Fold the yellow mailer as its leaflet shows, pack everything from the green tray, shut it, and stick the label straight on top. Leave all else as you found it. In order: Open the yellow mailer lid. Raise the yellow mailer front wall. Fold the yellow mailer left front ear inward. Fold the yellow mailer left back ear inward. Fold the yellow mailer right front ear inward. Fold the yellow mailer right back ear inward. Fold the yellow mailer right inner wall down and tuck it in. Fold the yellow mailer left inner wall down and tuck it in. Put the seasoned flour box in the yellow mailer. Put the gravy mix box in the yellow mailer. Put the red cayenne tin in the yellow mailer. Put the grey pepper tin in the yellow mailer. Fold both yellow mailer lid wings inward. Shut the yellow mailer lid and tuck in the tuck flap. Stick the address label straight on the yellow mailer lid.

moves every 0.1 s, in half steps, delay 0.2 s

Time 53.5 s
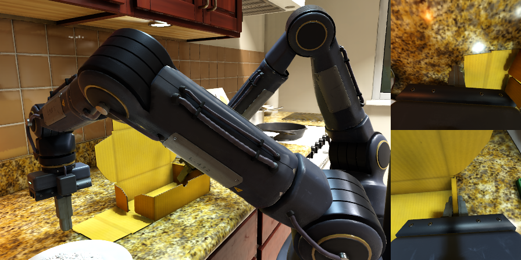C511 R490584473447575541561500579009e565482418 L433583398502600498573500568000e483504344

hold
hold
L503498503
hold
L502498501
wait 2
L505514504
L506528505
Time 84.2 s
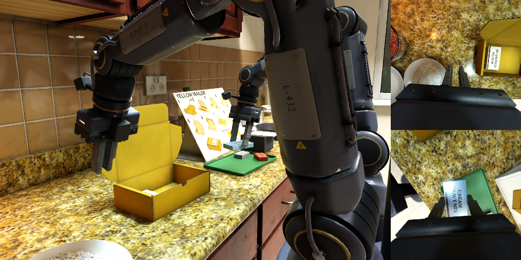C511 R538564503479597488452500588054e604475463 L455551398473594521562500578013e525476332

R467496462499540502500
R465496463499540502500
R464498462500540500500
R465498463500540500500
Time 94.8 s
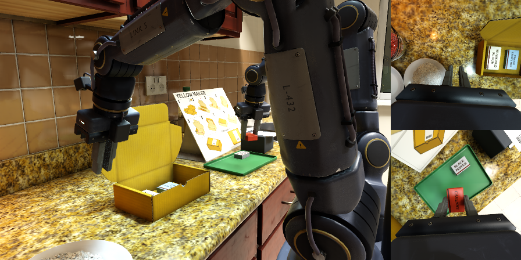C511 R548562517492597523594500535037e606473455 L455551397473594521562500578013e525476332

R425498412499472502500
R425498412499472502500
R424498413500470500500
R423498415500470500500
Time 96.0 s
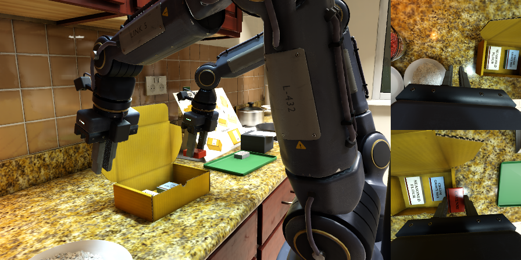C511 R499562463482597515561499579037e580474440 L454551397473594521562500578013e525476332

R423506418
R422522425
R429534436
R454528462
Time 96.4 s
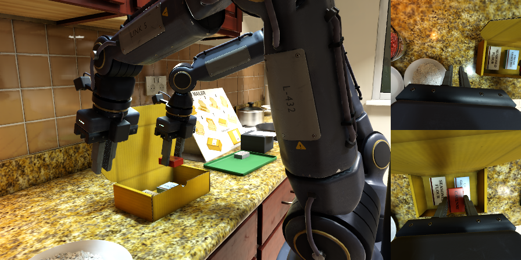C511 R483563446482597515561499579037e567479430 L454551397473594522562500578013e525476332

R485510487
hold
hold
hold
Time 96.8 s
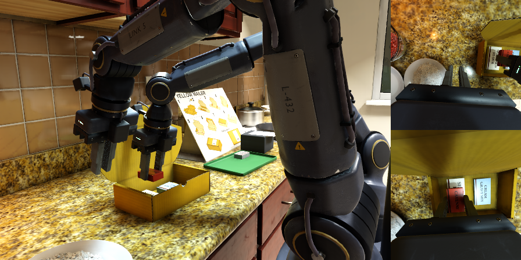C511 R473569437482597515561499579037e558485425 L454551397473594522562500578013e525476332

hold
R503498503
hold
R503498503
R503498503
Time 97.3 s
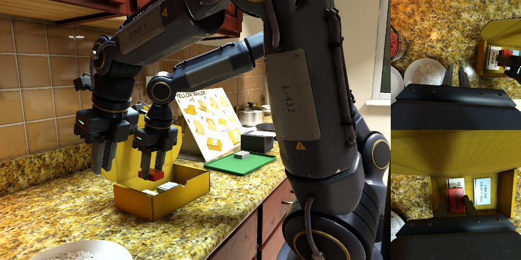C511 R473568438481597515561500579037e558485425 L454551397473594522562500578013e525476332

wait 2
R503528500
R503556500
R503564500
R502548501499500502510
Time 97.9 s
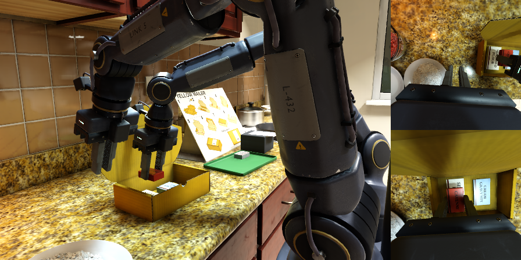C511 R473570438481597515561500579037e557485425 L454551397473594522562500578013e525476332

R502524501499500502509
hold
R503500500
hold
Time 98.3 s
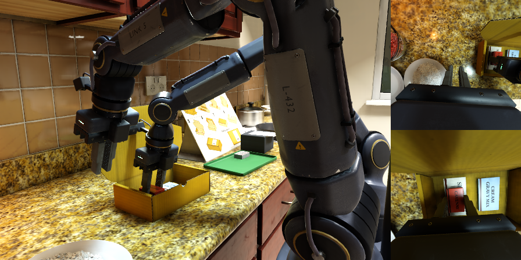C511 R473581438481597515562500579039e554488425 L454551397473594522562500578013e525476332

hold
hold
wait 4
R512454495
R525412492
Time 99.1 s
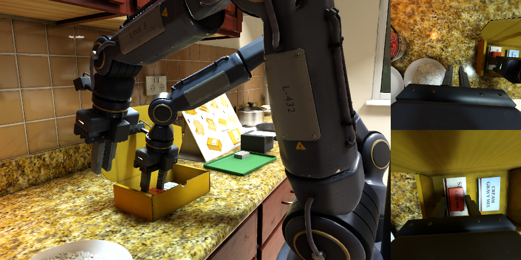C511 R473581438481597515561500579046e554488425 L454551397473594522562500578013e525476332

R543398507
R560422534500500500503
R570454563e565464531
R574480580500502500509
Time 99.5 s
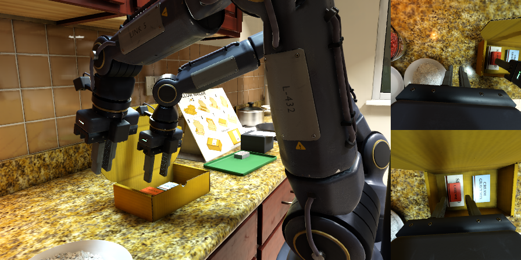C511 R477567437481597515561500579046e562482426 L454551397473594522562500578013e525476332

R576494587
R578496591501502498507
R576496587
R576496587500502500507
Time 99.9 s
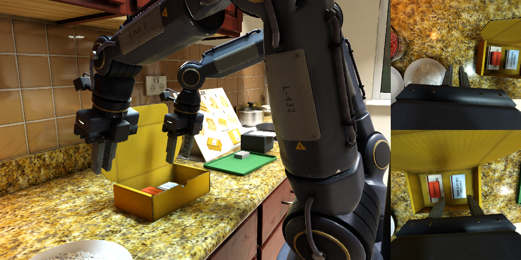C511 R492561452481597515562501579055e576475434 L454551397473594522562500578013e525476332

R578496588500502500500
R576496590500502500503
R571496590
R565496593
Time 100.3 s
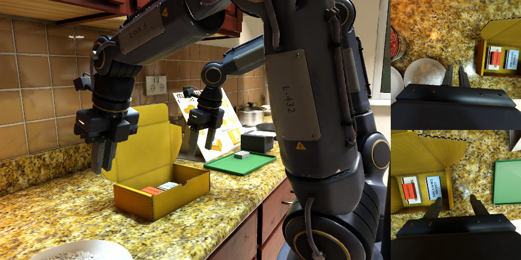C511 R507561471481597515563501578069e588473444 L454551397473594522562500578013e525476332

R560498597501502498500
R556498601
R554498604
R554498604
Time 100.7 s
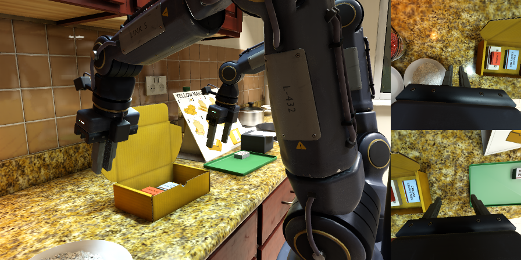C511 R520560490481597515563500578072e598473452 L455551397473594522562500578013e525476332

R551498602500502500500
R552498603e483506520
R552498603
R553500602
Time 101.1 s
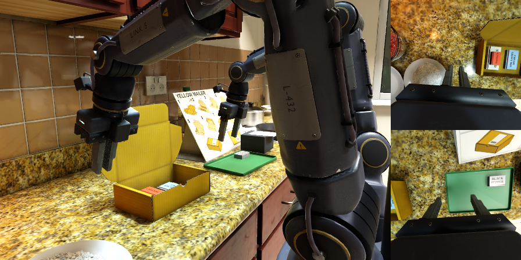C511 R531560511481597515564500577072e599474458 L455551397473594522562500578013e525476332

R552512600502502501500
R551528595
R542558574
R533576551
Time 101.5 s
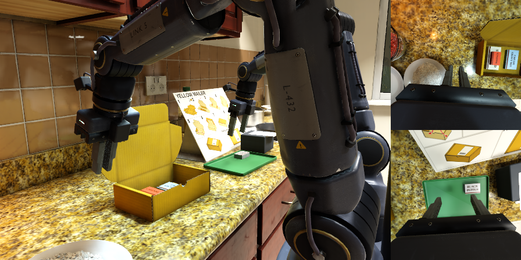C511 R541561532481597515564501577072e594476464 L455551397473594522562500578013e525476332

R518558525
R506522508
hold
hold
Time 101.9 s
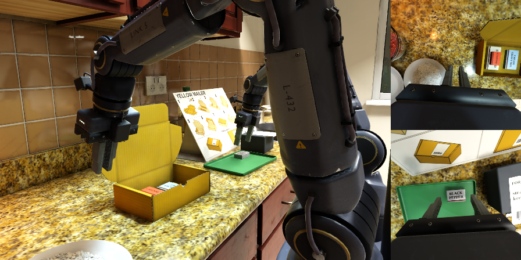C511 R548574544481597515565501576072e588481472 L455551398473594521562500578013e525476332

hold
hold
R501498496
R499498494
hold
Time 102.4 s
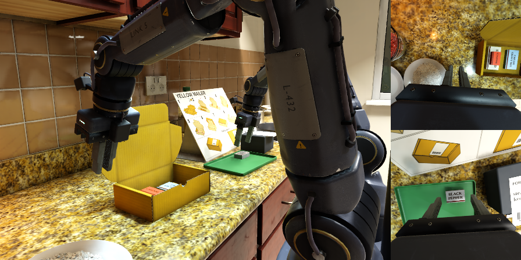C511 R548574544481597516565500576072e588481472 L455551398473594521562500578013e525476332

hold
hold
R501526498
R501554498
R501562498
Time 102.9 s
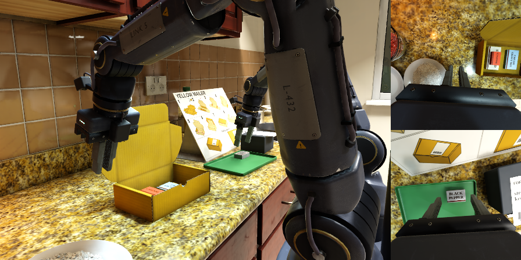C511 R548574544481597516565500576072e588481472 L455551398473594521562500578013e525476332

R501550498
R501528498
R501508498
hold
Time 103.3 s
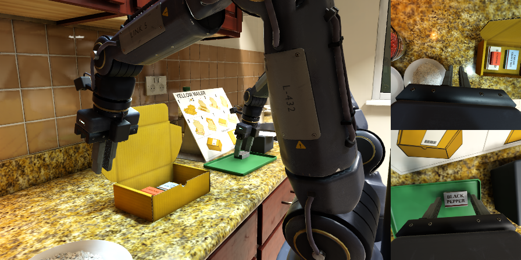C511 R547585544481597515565500576072e585484476 L455551398473594521562500578013e525476332

R501498498500500500475
R501498498
hold
hold
hold
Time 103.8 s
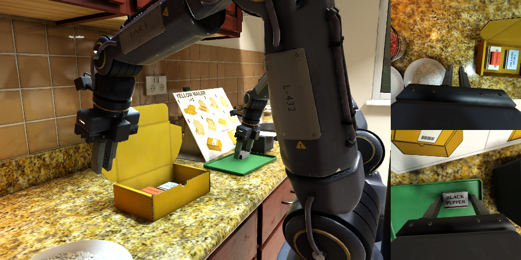C511 R547586544481597515565500576072e585484476 L455551398473594521562500578013e525476332

hold
hold
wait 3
R501452498
R498408496
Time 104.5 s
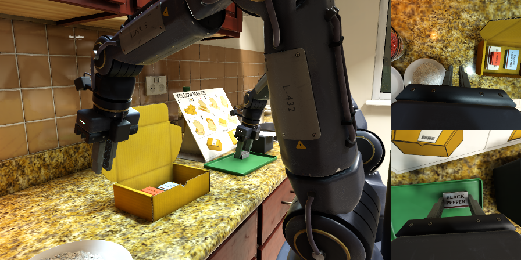C511 R547586544481597515565500576057e585484476 L455551398473594521562500578013e525476332

R493384481
R485400462e528472453
R470432436500498500500
R456464412
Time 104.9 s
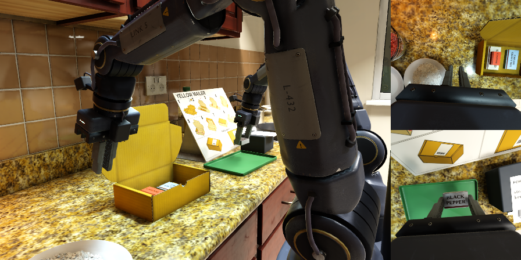C511 R546569541481597516565500576057e590480471 L455551397473594521562500578013e525476332

R451486399
R449494398498498499500
R449498395
R449498395500498500500
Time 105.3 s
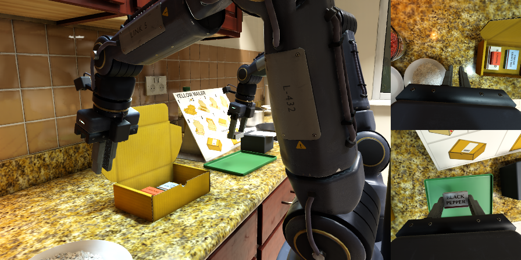C511 R538562524481597516564500577057e596475461 L455551397473594521562500578013e525476332

R452498398500498500500
R451498397
R449498395
R447498398499498502500
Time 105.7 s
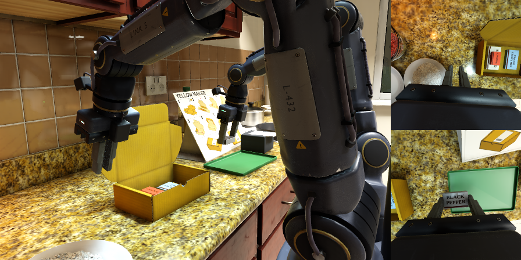C511 R527562503481597515563500578057e598473456 L455551397473594521562500578013e525476332

R443500403e465496463
R434500404500498500500
R426500410500498500500
R424502419
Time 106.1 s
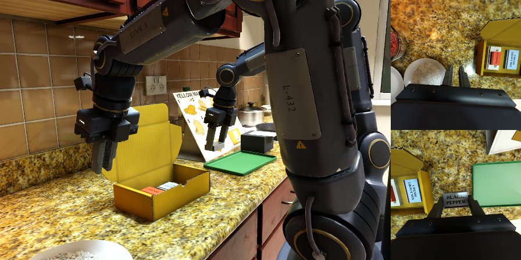C511 R515562482481597515562500578057e594472450 L455551397473594521562500578013e525476332

R420504421
R417508421
R418522427
R425536437
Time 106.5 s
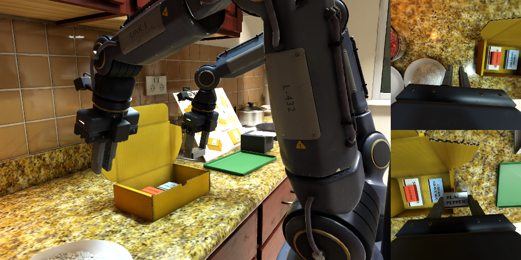C511 R499563465481597515562500579057e581474441 L454551397473594521562500578013e525476332

R456528466
R486510488
hold
hold
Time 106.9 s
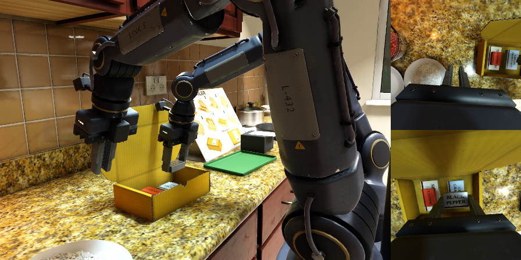C511 R486569455481597515562500579057e568479434 L454551397473594522562500578013e525476332

R502498501
hold
R502516501
R504546501
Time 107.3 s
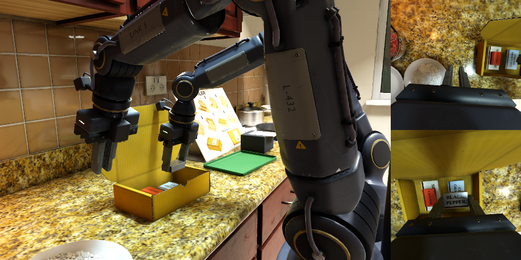C511 R486568455481597515562500579057e568479434 L454551397473594522562500578013e525476332

R504564501
R503558500
R503540500500500500510
R503518500500500500509
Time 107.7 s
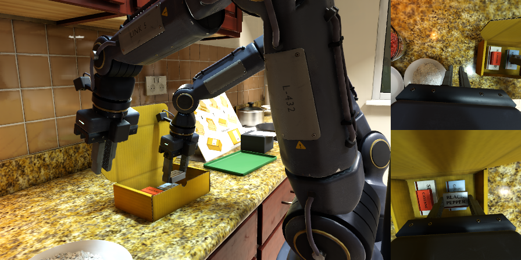C511 R486578455481597515562500579057e564480433 L454551397473594522562500578013e525476332

hold
hold
hold
hold
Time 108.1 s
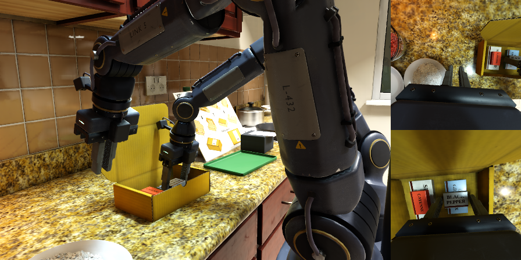C511 R486582455481597515562500579067e562482433 L454551397473594522562500578013e525476332

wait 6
R505500504
hold
hold
R503498500
hold
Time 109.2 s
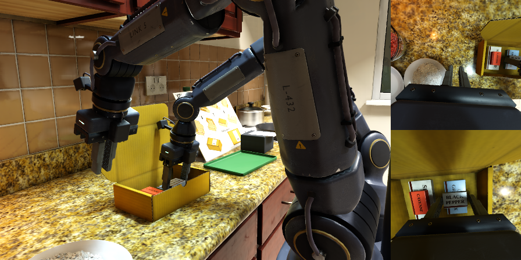C511 R486582455481597515562500579066e562482433 L454551397473594522562500578013e525476332

R504492498
R508456496
R512418495500498500500
R515402497500492503500
R517416504500486503495e549478512 L505492504500500500503
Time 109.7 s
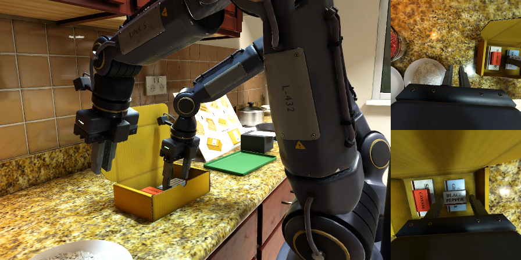C511 R487576455481597515562500579066e564481433 L454551397473594522562500578013e525476332

R518436513500476503500 L507460516501500496500
R519454518499468504487 L513424531502500491496
R522464524499462504500 L515402541505500488500
R522468526499462504492 L515402544505500488495
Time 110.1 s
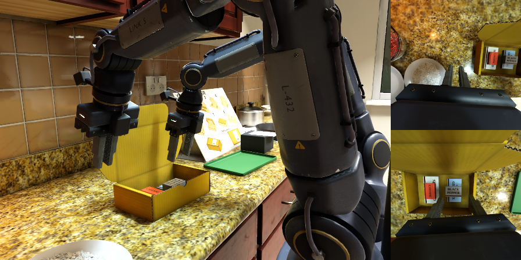C511 R490560456477597512551501586055e575476436 L455546399475594522562498578013e525476332

R521470528499462504500 L516410552505500488500
R523470529499462504492 L519422565503500487500
R524472530499462504500 L523448582502502488500
R524474530501464506493 L524472596503502490500
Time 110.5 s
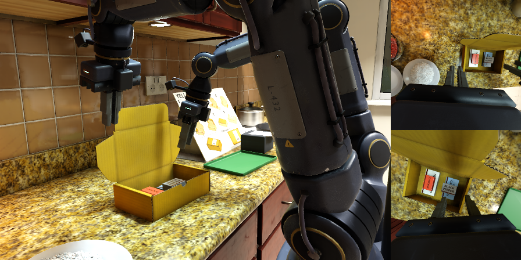C511 R494554461472596504525503597039e584474445 L458526409483595525562490578007e522476336

R523474529499462507500 L526486603505500488500
R523472529498462506500 L528490604505500488493
R521472531499462504500 L525494604505500488500
R523472529501462506500 L522496604505500488500
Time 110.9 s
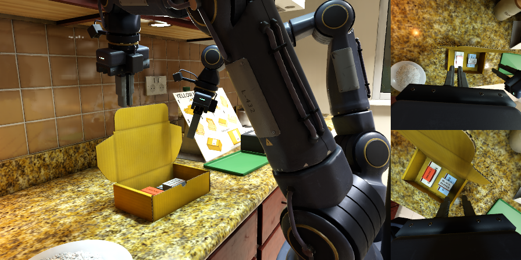C511 R499548468468595496498504600030e591473453 L463521429492596527561483577007e514478349

R520474529501462506500 L518502603505500488500
R517472533499462504500 L515508598506502489500
R510476535499462504500 L509508562
R499478536499462504500 L504504524
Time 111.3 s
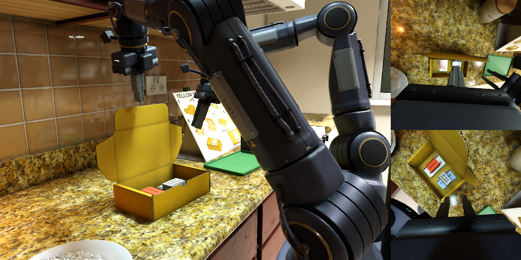C511 R503543474467593487471504596030e596474457 L467520451500596529559476577000e508484367

R487484534501462506500
R477492530501462506500
R469498528499460504500
R465500526499462504500
